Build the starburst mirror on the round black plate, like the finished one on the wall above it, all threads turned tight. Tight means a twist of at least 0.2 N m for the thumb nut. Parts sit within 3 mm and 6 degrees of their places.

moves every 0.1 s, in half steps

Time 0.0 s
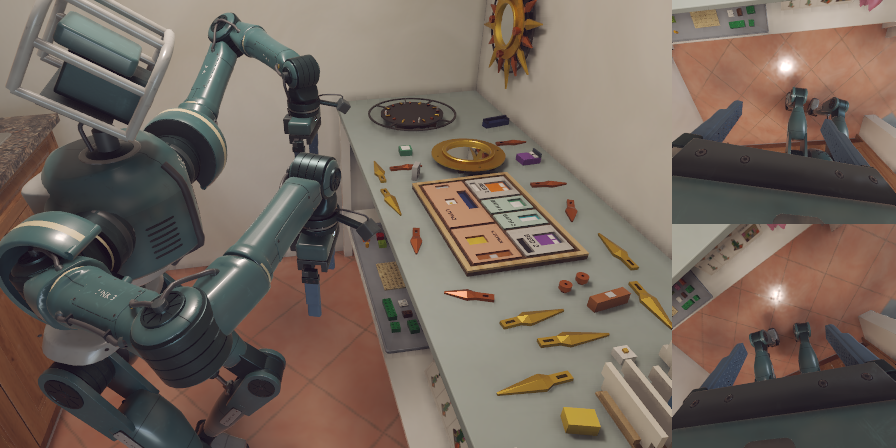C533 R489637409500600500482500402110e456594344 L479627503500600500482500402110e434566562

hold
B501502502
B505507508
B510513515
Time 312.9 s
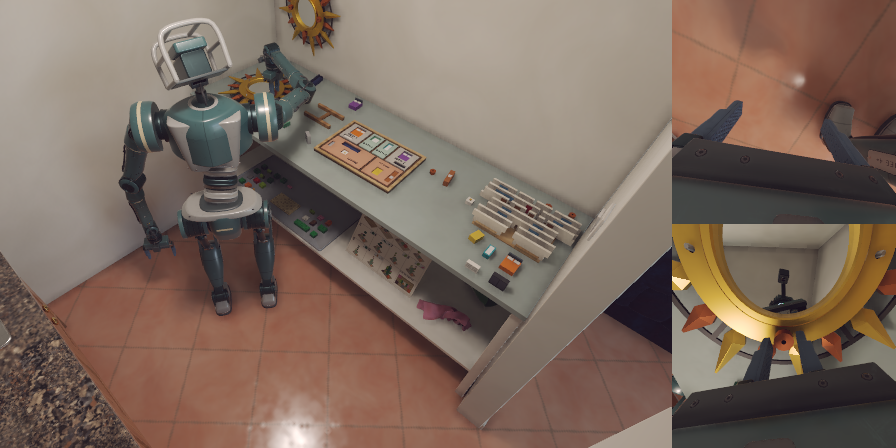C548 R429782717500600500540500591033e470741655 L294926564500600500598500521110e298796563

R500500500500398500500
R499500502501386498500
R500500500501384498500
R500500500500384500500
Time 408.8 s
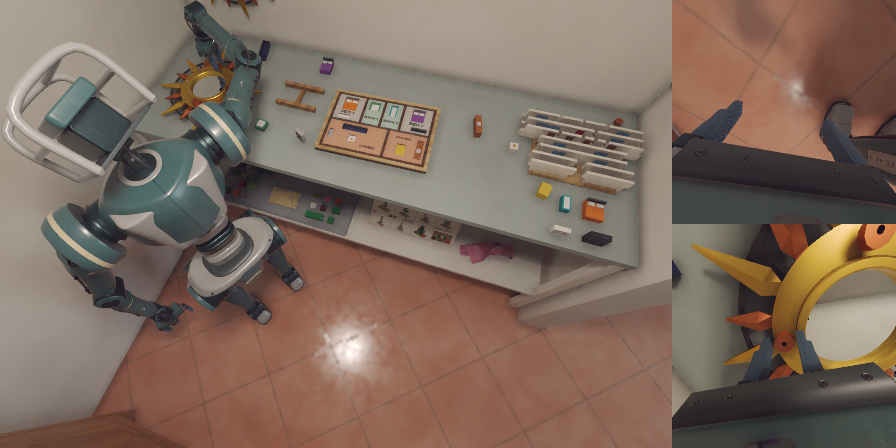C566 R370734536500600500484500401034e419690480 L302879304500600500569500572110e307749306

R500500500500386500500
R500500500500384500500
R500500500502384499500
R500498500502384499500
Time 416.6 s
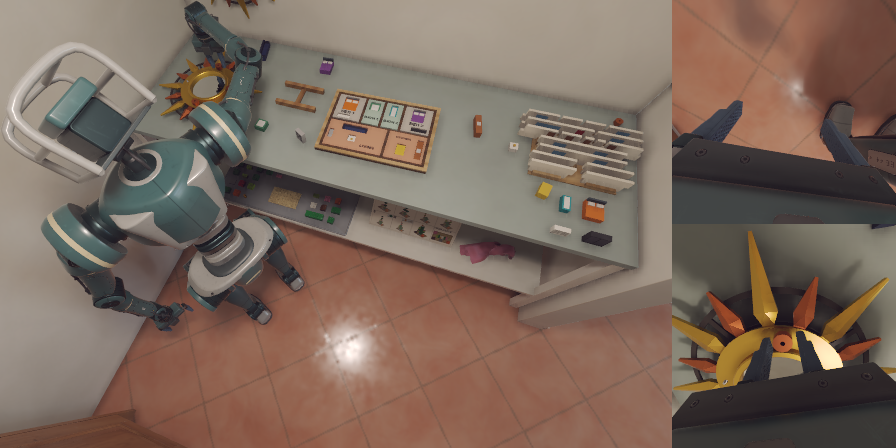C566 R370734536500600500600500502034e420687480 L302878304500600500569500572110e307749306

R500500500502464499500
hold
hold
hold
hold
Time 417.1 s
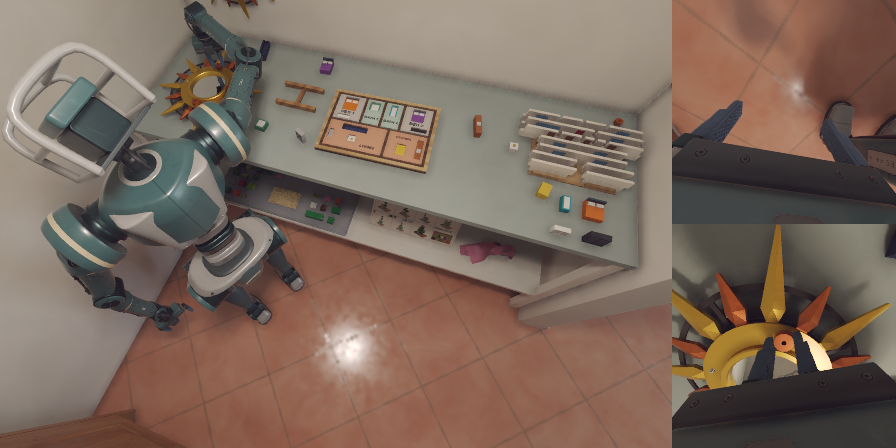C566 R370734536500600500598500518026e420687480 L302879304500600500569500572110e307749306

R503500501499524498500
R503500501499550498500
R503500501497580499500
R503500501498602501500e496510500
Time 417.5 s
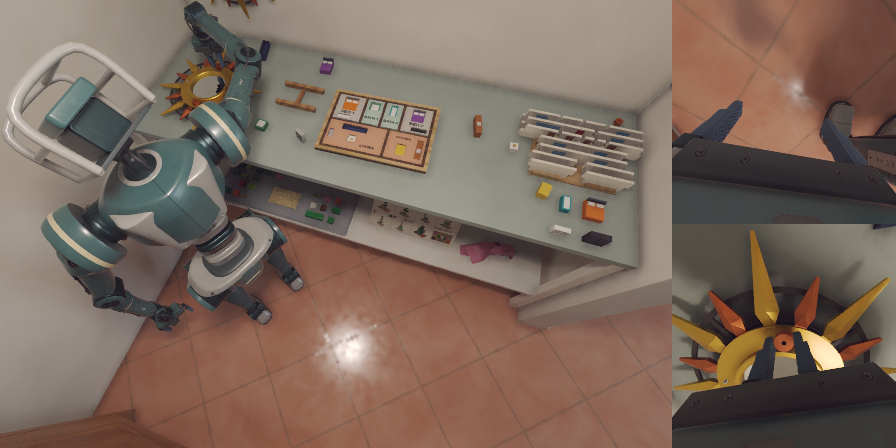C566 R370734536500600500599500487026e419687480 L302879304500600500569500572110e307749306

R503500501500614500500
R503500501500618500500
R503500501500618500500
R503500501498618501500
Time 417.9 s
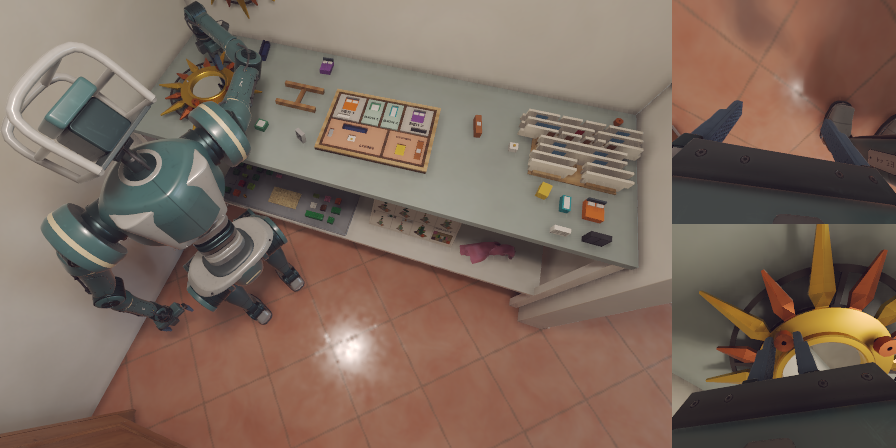C566 R370734536500600500559500419026e419689480 L302879304500600500569500572110e307749306

R503500501498618501500
R504500500500618500500
R504500500499616498500
R504500500497616499500
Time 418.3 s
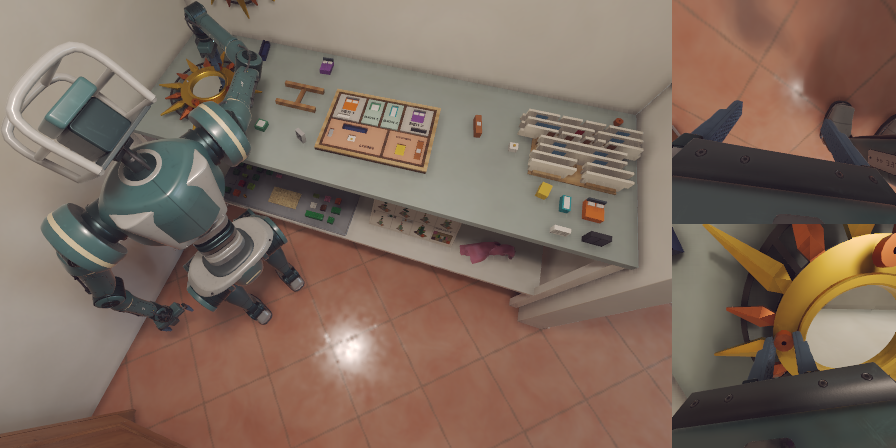C566 R370734536500600500481500402026e419690480 L302879304500600500569500572110e307749306

R503500501498616501500
R503500501498618501500
R503500501498618501500
R503500501498616501500
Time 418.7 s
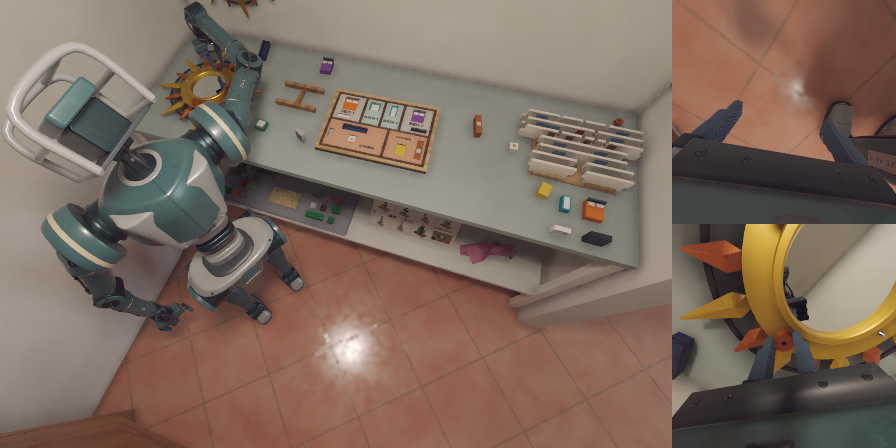C566 R370734536500600500415500448026e418691480 L302879304500600500569500572110e307749306

R503500501498616501500
R503500501498618501500
R503500501498618501500e494514497
R503500501498616501500
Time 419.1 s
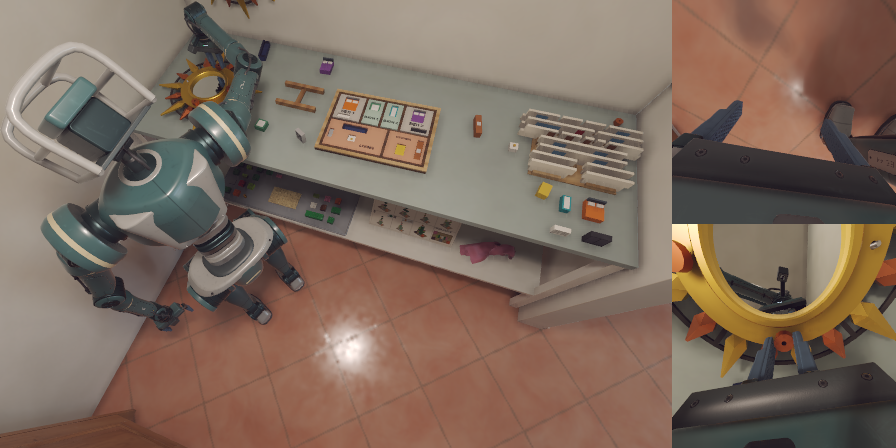C566 R370734536500600500404500527026e418693479 L302879304500600500569500572110e307749307

R503500501498616501500
R503500501498612501500
R502500499498586501500
R500500500500474500500 L500500500
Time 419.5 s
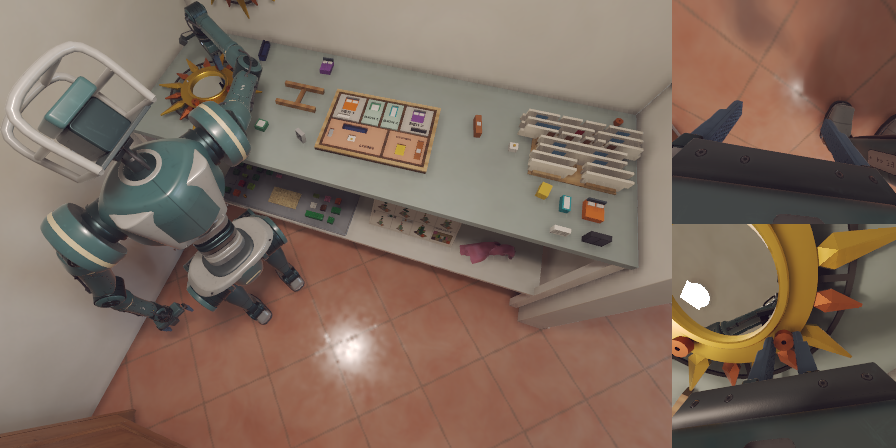C566 R370734536500600500447500585025e417695479 L302879304500600500569500572110e307749307

hold
hold
hold
hold
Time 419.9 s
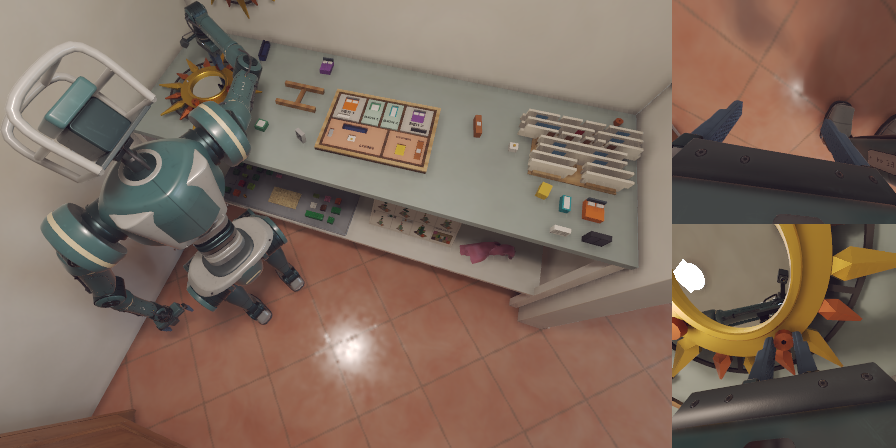C566 R370734536500600500428500570025e417694479 L302878304500600500569500572110e307749307

R499500498500510500500
R499500498500526500500
R499500498500544500500
R501500497500558500500
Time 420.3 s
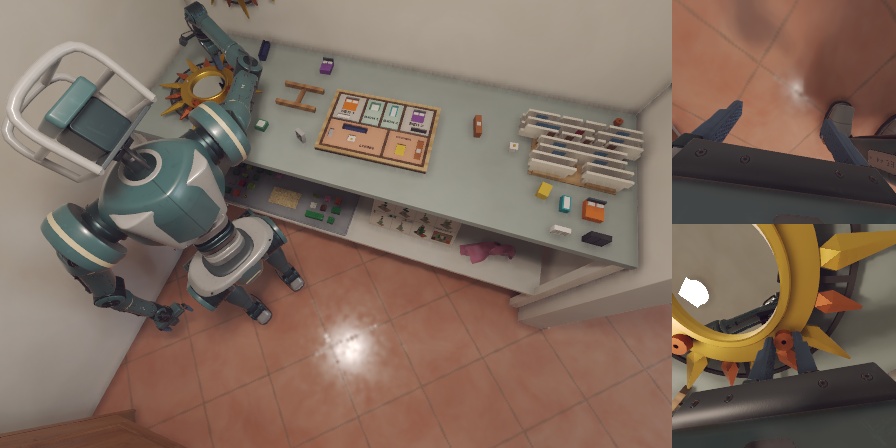C566 R370734536500600500445500583025e417694479 L302878304500600500569500572110e307749307

R501500497500564500500
R502500499500564500500
R502500499498554501500
R502500499498540501500
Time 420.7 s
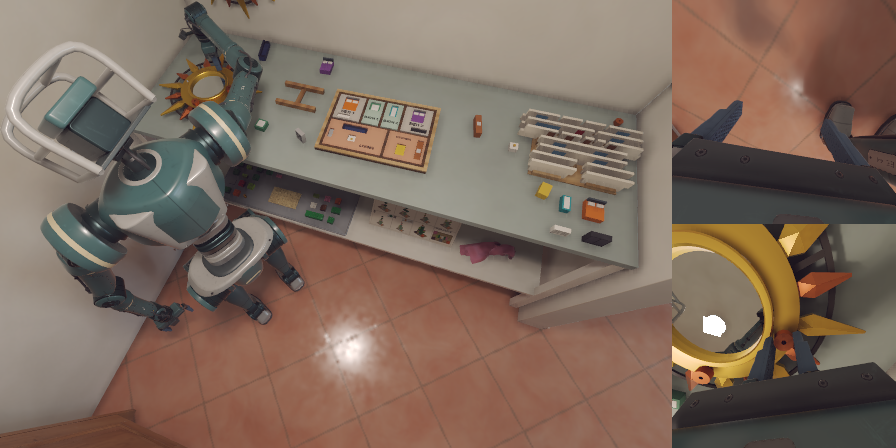C566 R370734536500600500481500598026e417695479 L302879304500600500569500572110e307749307

R502500499500524500500
hold
hold
R502500499500502500510
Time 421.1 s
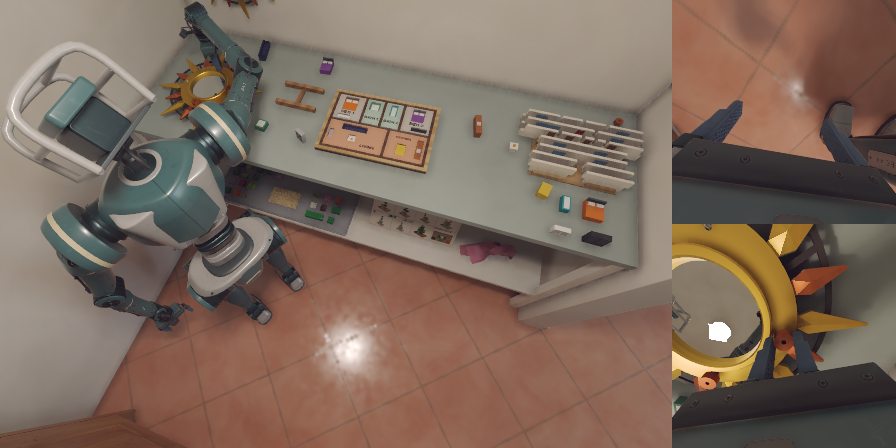C566 R370734536500600501488499599027e417695479 L302878304500600500569500572110e307749307

hold
hold
hold
R500498500
R500486500
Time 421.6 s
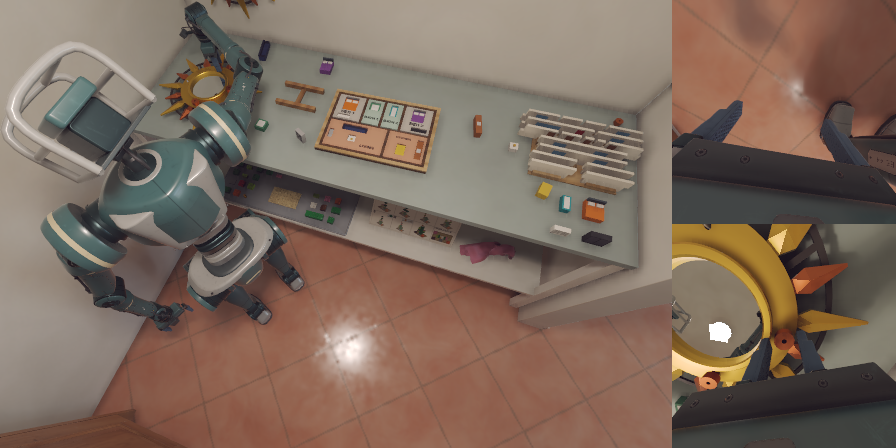C566 R370734536500600501488499599036e417695479 L302878304500600500569500572110e307749307

R500470500
R500454500
R507448501499494498506
R532462501500478496500
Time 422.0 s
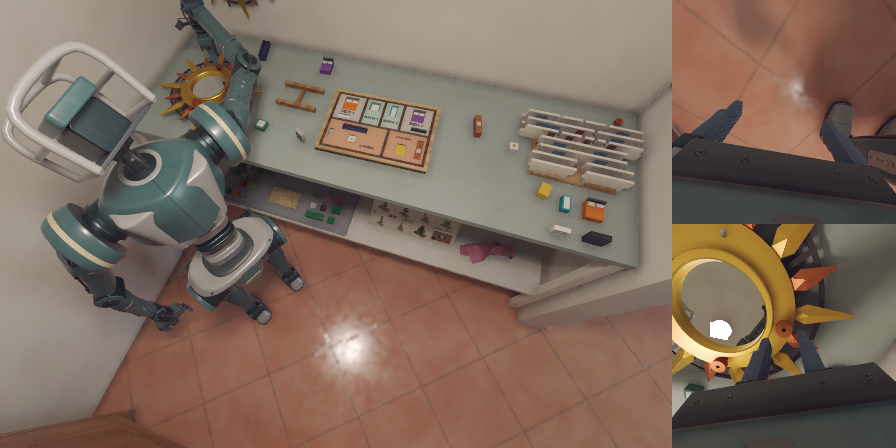C566 R371725536500600500485500599041e416692480 L302879304500600500569500572110e307749307

R562482502501460493500
R596496502502440490500
R616500502501426488500
R627500501497418486500
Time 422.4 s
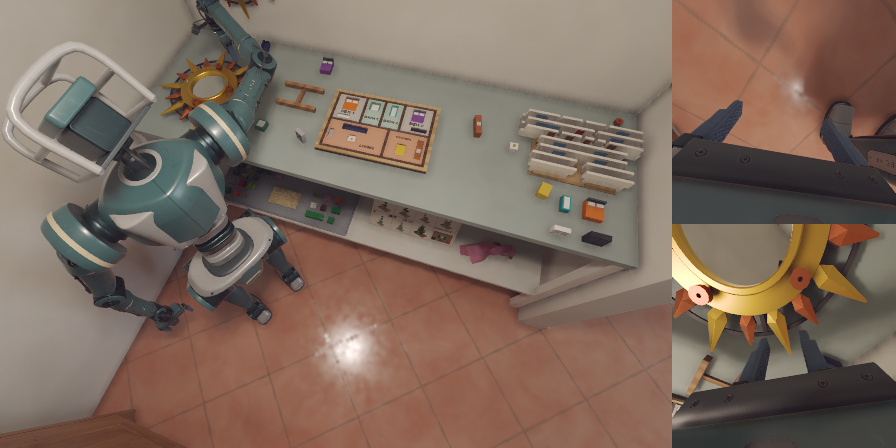C566 R392724536507600503443502582042e430690478 L302878304500600500569500572110e307749307

R627500501496416484500
R626502504494416485500
R628502503493418486500
R628500503492418484500
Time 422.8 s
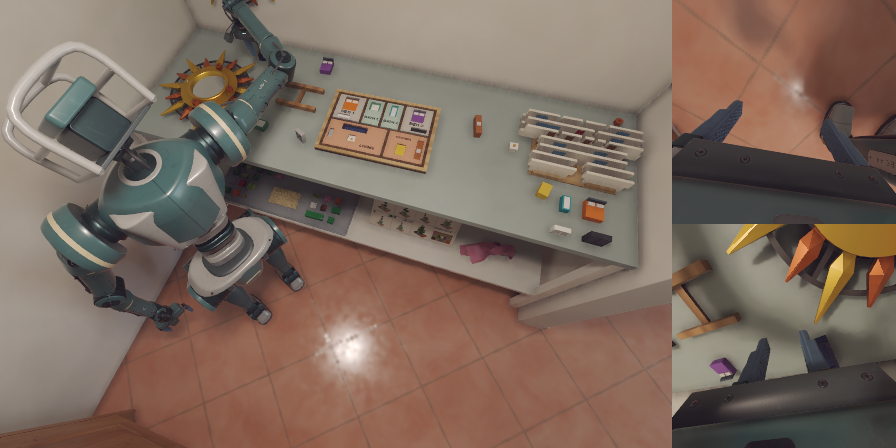C566 R419724536515599505408513536042e448686473 L302878304500600500569500572110e307749307

R627498501491416482500
R626500504488416481500
R626500504486418482500
R628500503484418482500
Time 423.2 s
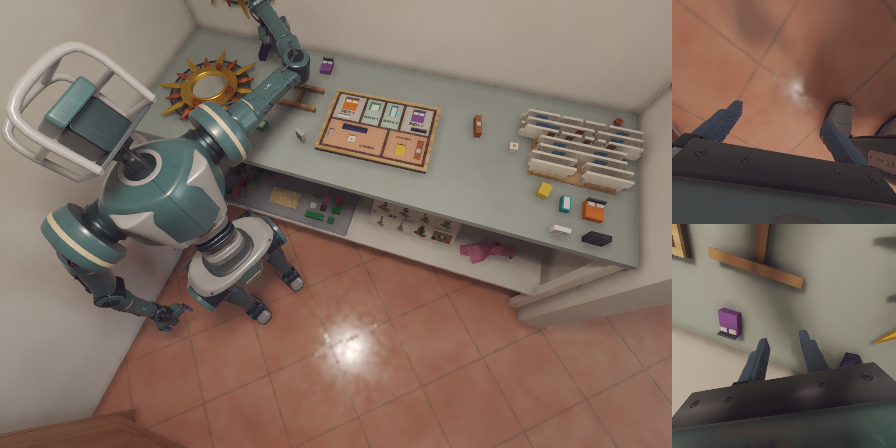C566 R445724537524597508406525477042e461680466 L302879304500600500569500572110e307749307

R628498503481418481500
R627500501481420481500
R627500501480420479500
R628498503478420480500
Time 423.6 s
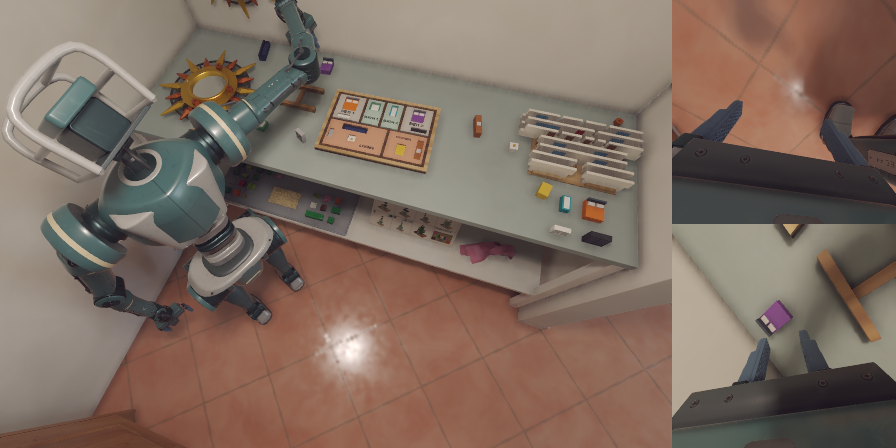C566 R472723537533594510439529426042e469673459 L302879304500600500569500572110e307749307

R626498504475420479500
R628500503473420478500
R625498502473422478500
R622498504473426478500
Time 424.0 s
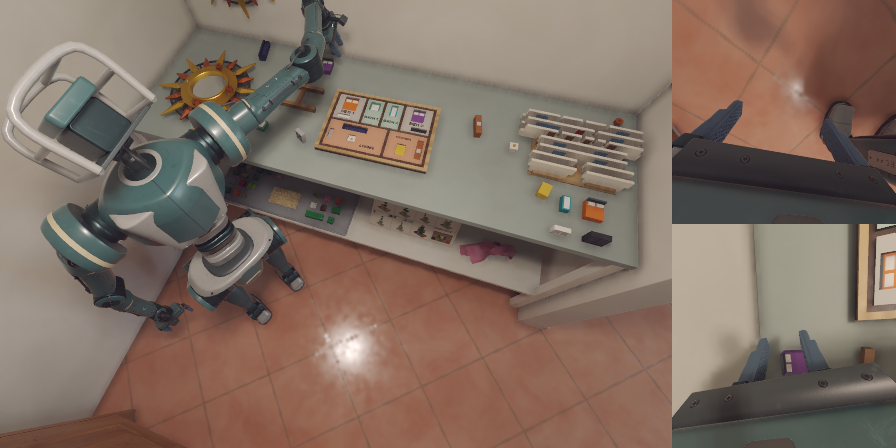C566 R498723537540591512492516402042e472670456 L302879304500600500569500572110e307749307

R615498503473430478500
R587500502477446483500
R555500501485466488500
R523500501493484495500
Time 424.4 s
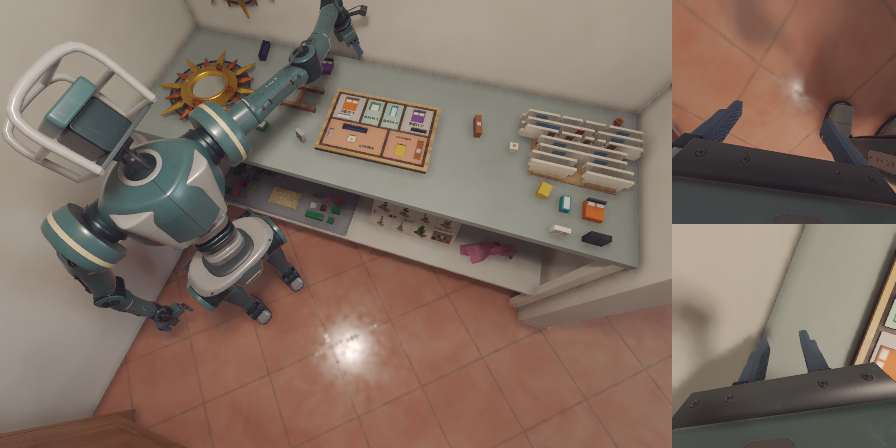C566 R515723537545588513526501403042e470671457 L302878304500600500569500572110e307749307

hold
hold
hold
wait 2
R498502501
